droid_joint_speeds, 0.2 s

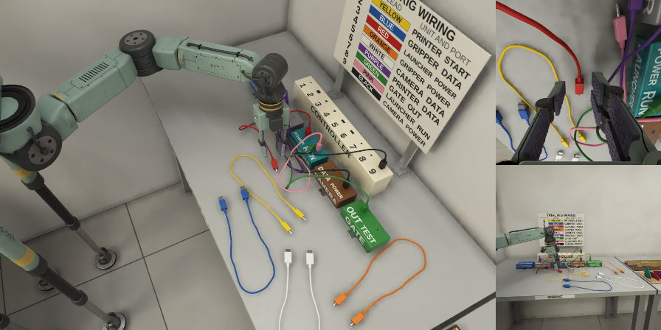R joints -41 90 83 85 -98 -89 47, 799 -70 56, 0 -20 -98, 100 -4 0, 34. Torso joints 589. Base. Camera 523 -655 896, 19 54 -82, 94 -33 0

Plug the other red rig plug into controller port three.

[0.04, -0.18, 0.14, -0.01, 0.17, 0.16, 0.05, 0.72, 0.022, 0.000, 0.000, 0.00]
